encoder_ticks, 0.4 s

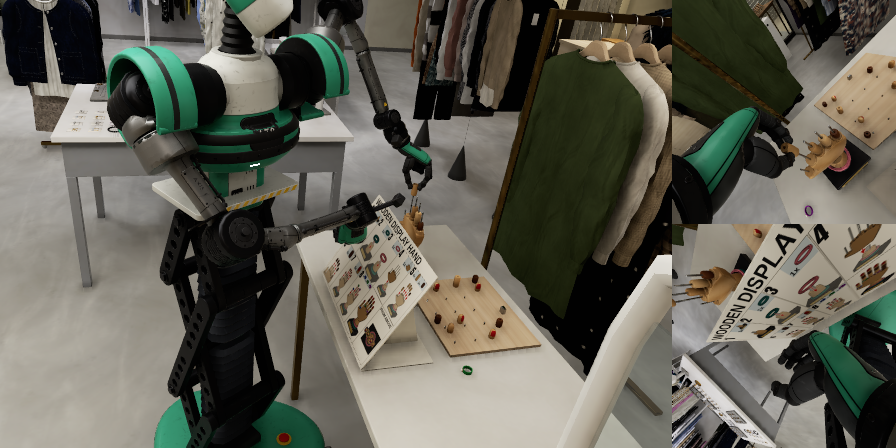R joints 41 -7 -87 80 82 -64 95, 99 292 260, -88 46 -12, 22 18 -96, 28, tips 15 25 124, 21 69 125, 4 68 125, -12 69 122, -28 71 109. L joints 45 136 -111 124 -23 -17 136, 100 595 272, 3 2 -100, -71 -71 -4, 11, tips 15 -33 124, 23 -59 125, 7 -59 125, -10 -42 56, -22 -41 51. Torso joints 454. Base. Camera 909 -697 937, -57 67 -48, 72 69 10
2509,1968,1060,2960,2979,1318,3131,28,15,25,124,21,69,125,4,68,125,-12,69,122,-28,71,109,2561,3599,790,3462,1791,1857,3597,11,15,-33,124,23,-59,125,7,-59,125,-10,-42,56,-22,-41,51,454,0,0,2048

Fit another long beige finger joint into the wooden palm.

2509,1968,1060,2960,2979,1318,3131,28,15,25,124,21,69,125,4,68,125,-12,69,122,-28,71,109,2570,3592,780,3458,1787,1851,3596,0,16,-43,121,23,-54,123,6,-54,123,-10,-42,56,-21,-40,52,454,0,0,2048
